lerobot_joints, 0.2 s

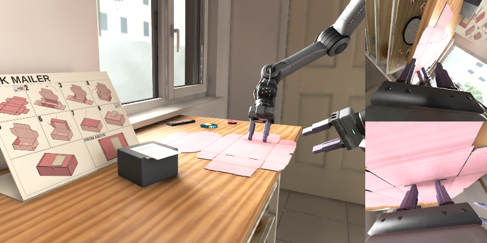R joints 30 29 -62 66 -51 -3 7, 415 -84 759, -3 61 -79, -100 -4 0, 44. L joints -39 23 -50 102 46 4 -62, 207 116 823, 87 -12 -48, 49 26 83, 50. Torso joints 624. Base. Camera 135 974 1034, 49 -85 -20, -87 -50 0
{"right_j1.pos": 30.1, "right_j2.pos": 28.5, "right_j3.pos": -62.1, "right_j4.pos": 66.2, "right_j5.pos": -50.5, "right_j6.pos": -2.8, "right_j7.pos": 7.1, "right_grip.pos": 47, "left_j1.pos": -39.0, "left_j2.pos": 23.2, "left_j3.pos": -49.6, "left_j4.pos": 102.4, "left_j5.pos": 46.2, "left_j6.pos": 3.6, "left_j7.pos": -61.8, "left_grip.pos": 53, "t1.pos": 624.0, "forward.pos": 0.0, "left.pos": 0.0, "turn_left.pos": 0.0}

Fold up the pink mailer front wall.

{"right_j1.pos": 27.6, "right_j2.pos": 30.7, "right_j3.pos": -61.6, "right_j4.pos": 70.3, "right_j5.pos": -49.6, "right_j6.pos": -3.7, "right_j7.pos": 7.7, "right_grip.pos": 39, "left_j1.pos": -35.5, "left_j2.pos": 23.7, "left_j3.pos": -50.8, "left_j4.pos": 94.8, "left_j5.pos": 44.3, "left_j6.pos": 11.7, "left_j7.pos": -61.4, "left_grip.pos": 53, "t1.pos": 624.1, "forward.pos": 0.0, "left.pos": -0.1, "turn_left.pos": 0.0}
